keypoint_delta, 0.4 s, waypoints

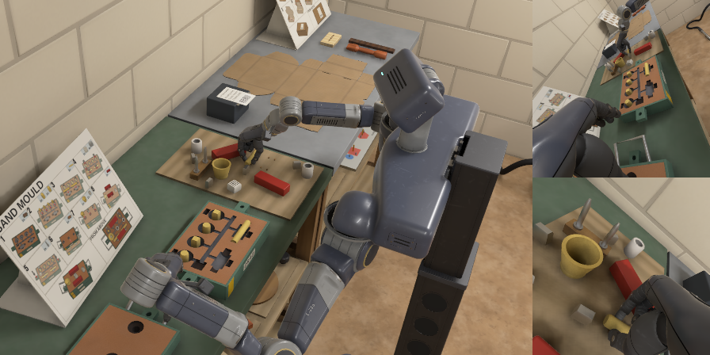R 30 1222 1660, -1 100 0, -91 0 42, 4, tips 15 33 124, 16 61 125, 6 44 71, -10 40 63, -21 40 57. L -127 1046 935, 2 98 17, -7 17 -98, 96, tips 15 12 123, 21 -106 124, 4 -106 125, -13 -107 122, -28 -104 102. Base. Camera 2109, 4 61 79, 100 -7 0

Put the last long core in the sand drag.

R495455471497500502505500498t501509497i502490497m500500496r500500496l500500497 L500500500 B499500500
